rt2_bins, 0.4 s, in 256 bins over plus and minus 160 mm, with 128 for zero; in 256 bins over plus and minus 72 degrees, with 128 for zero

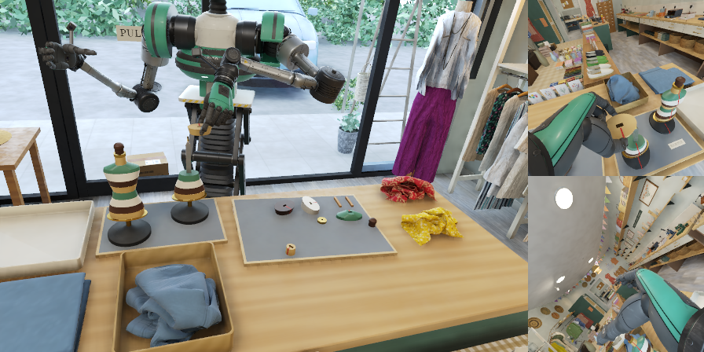R 383 -350 477, 54 83 17, 80 -56 22, 96, tips 15 -12 123, 21 106 124, 4 106 125, -13 107 122, -28 104 102. L 455 32 308, 15 -42 -89, -94 -34 0, 26, tips 15 -18 124, 16 -72 126, 7 -45 63, -10 -43 56, -22 -41 51. Base. Camera 1429 239 697, -88 -2 -48, -6 100 7

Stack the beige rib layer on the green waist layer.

0 128 128 128 128 128 128 0 128 128 128 128 128 128 128 128 128 128 128 128 128 128 128 136 106 121 128 128 128 227 128 128 128 128 128 128 128 128 128 128 128 128 128 128 128 128 128 128
